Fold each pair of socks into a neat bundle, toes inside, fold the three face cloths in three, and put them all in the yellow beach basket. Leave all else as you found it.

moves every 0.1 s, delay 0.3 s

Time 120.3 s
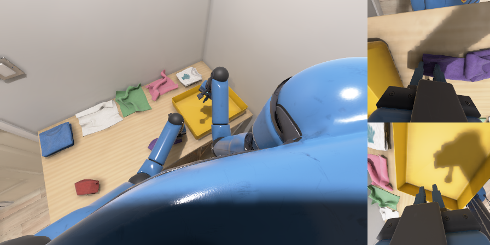C563 R523669376479597514580526446020e538645294 L486708329500600500403500474028e456641256

hold
L500502500500500500497
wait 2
L500502500500500500496
hold
L499502499500500500497
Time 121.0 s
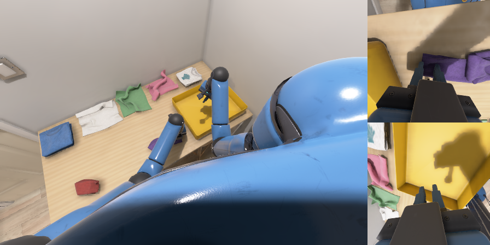C563 R523669376479597514580526446020e538645294 L486708329500600500403500474025e455641256

hold
L499502499500500501497
hold
L499502499500500500497
hold
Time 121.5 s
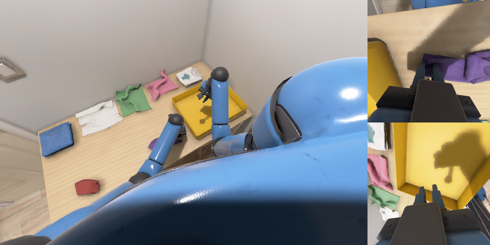C563 R523669376479597514580526446020e538645294 L486708329500600500403500475019e455641256

L499502499499500500497
hold
L499502500500500500497
hold
L500502499500500501497
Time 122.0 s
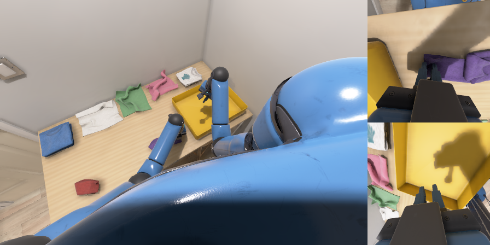C563 R523669376479597514580526446020e538645294 L486708329501600500403501475012e455641256

hold
R500500500 L499502499500500500497
hold
hold
hold
